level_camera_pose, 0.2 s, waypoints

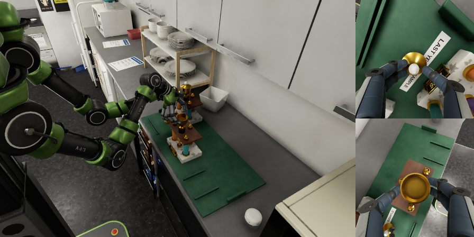R 14 629 805, 42 86 -28, -56 0 -83, 51, tips 0 -34 145, 12 34 147, -12 34 147. L -56 811 1042, 0 100 0, 57 0 82, 30, tips 0 24 145, 12 -23 146, -12 -22 146. Base. Camera 1856, 0 62 78, 100 1 0
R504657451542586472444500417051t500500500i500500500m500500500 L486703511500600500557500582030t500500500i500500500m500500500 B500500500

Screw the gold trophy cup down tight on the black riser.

R503657451542586472445499417037t500504499i500496499m500496499
